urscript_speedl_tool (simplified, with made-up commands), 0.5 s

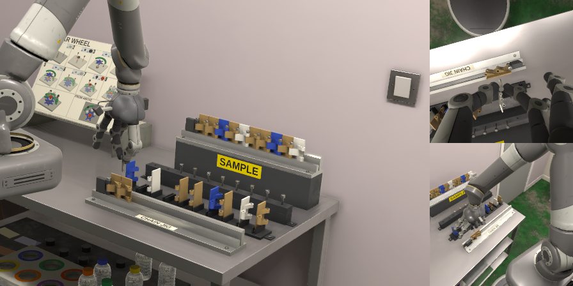R -203 615 1861, -3 100 7, -61 -8 79, 7, tips 0 -16 175, 30 95 176, 0 13 178, -30 102 174. Base. Camera 775, 2 29 96, 100 -8 0

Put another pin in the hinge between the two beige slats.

speedl(in_tool([0.018, -0.007, 0.007, 0.00, 0.00, 0.00]), a=5)
rq_move(255)
set_thumb([0.000, 0.000, 0.000])
set_index([0.000, 0.000, 0.000])
set_middle([0.000, 0.000, 0.000])
set_ring([0.000, 0.000, 0.000])
set_base([0.000, 0.000, 0.000])
